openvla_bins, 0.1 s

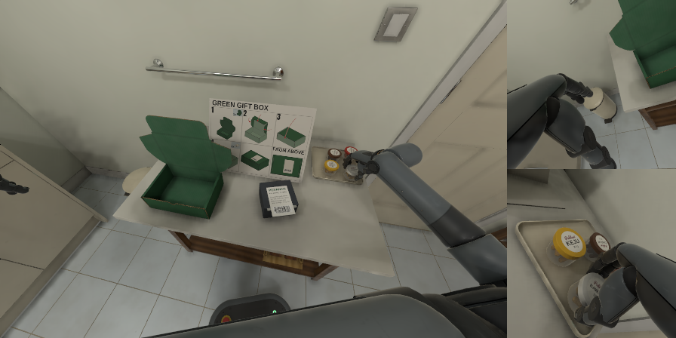R 419 9 719, 9 62 78, -22 -75 62, 50, tips 17 12 124, 26 77 125, 6 80 125, -13 40 64. L -526 89 339, 0 67 74, 14 73 -66, 96, tips 17 13 122, 29 -106 123, 6 -107 125, -13 -40 67. Base. Head -8 48. Camera 579, 0 -67 -74

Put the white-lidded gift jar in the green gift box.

126 121 120 128 128 128 90 128 128 128 128 128 128 128 128 128 128 128 128 128 128 128 128 128 128 255 128 128 128 128 128 128 128 128 128 128 128 128 128 128 128 128 128
